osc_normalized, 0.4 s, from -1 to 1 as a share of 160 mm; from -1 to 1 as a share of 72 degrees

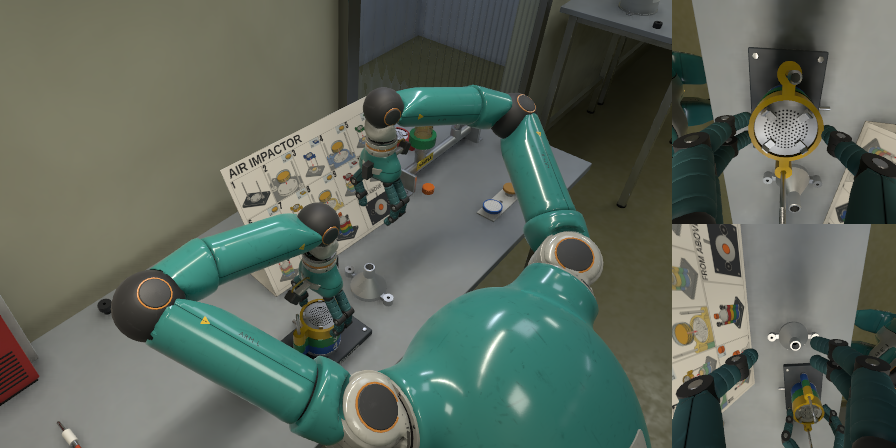R 438 -100 192, -1 0 -100, -98 -17 1, 57, tips 0 -38 145, 12 37 147, -12 37 147. L 347 112 98, 0 -1 -100, 99 17 0, 73, tips 0 49 145, 12 -42 147, -12 -42 147. Base. Camera -206 503 957, 58 -45 -68, -61 -79 0

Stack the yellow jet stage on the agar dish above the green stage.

[0.000, 0.000, 0.000, 0.000, 0.000, 0.000, 0.08, 0.000, 0.000, 0.000, 0.000, 0.000, 0.000, 0.000, 0.000, 0.000, 0.000, 0.000, 0.014, 0.000, 0.000, 0.000, -0.31, 0.000, 0.063, -0.001, 0.000, -0.053, -0.004, 0.000, -0.053, -0.003, 0.000, 0.000, 0.000]
